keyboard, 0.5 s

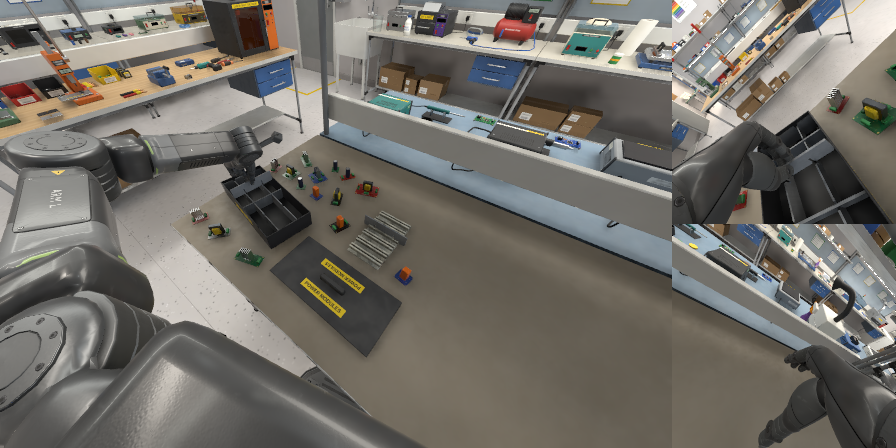R 535 247 107, 0 100 0, 79 0 62, 96, tips 15 -12 123, 21 106 124, 4 106 125, -13 107 122, -28 104 102. L -295 487 610, -4 100 5, 66 6 -75, 0, tips 15 -41 125, 24 -53 125, 7 -54 126, -10 -43 56, -22 -41 51. Base. Head 23 49. Camera 1422, 0 76 65, 100 1 0

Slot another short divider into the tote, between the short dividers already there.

L> f32 w1 thumb -1 3 1 index 1 -3 1 middle 1 -1 1
